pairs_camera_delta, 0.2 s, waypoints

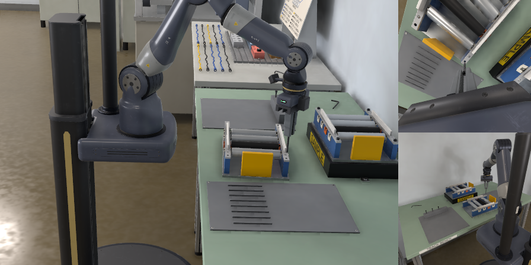R 262 -4 1557, -4 92 40, 61 -29 74, 9. Base. Camera 756, 4 -92 -40

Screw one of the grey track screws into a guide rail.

position x=+0 y=+5 z=+2 grip=-8
